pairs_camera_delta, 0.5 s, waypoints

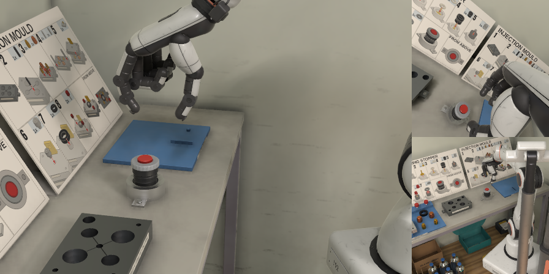R -86 -50 1019, -5 91 41, -97 -13 18, 41, tips 22 24 171, 21 110 172, 9 62 105, -14 57 94, -30 55 85. Camera 542, 2 -91 -41

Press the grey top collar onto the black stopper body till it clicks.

done
